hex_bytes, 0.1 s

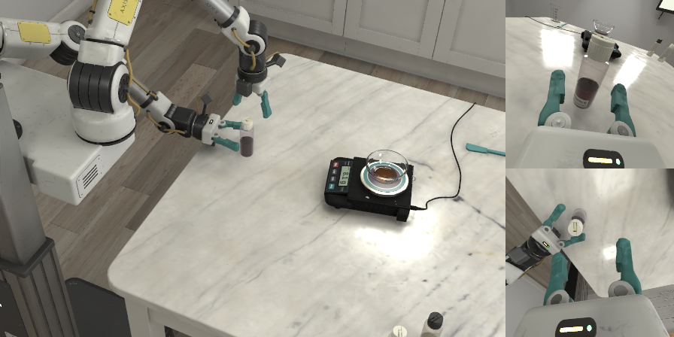R 12 1085 1350, 0 100 0, 84 0 -55, 72. L -19 1210 1383, 96 5 -29, -29 0 -96, 67. Camera 1265, 1 69 72, 100 -1 0

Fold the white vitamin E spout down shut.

7857D67A380080080000B84A800716800800800000
